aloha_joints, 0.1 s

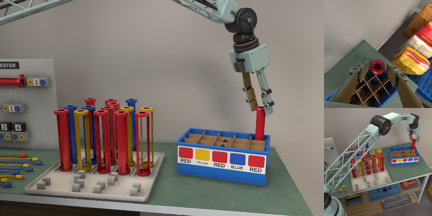R joints 3 64 48 2 47 -5, 1204 -60 1057, 35 0 -94, 0 -100 0, 69. Torso joints 239. Base. Camera 374 -948 1311, 41 89 -22, 91 -42 -1
[0.058, 1.120, 0.839, 0.032, 0.826, -0.079, 0.39, 0.239, 0.000, 0.000, 0.000]

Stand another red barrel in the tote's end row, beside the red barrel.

[0.058, 1.104, 0.831, 0.032, 0.850, -0.078, 0.39, 0.239, 0.000, 0.000, 0.000]
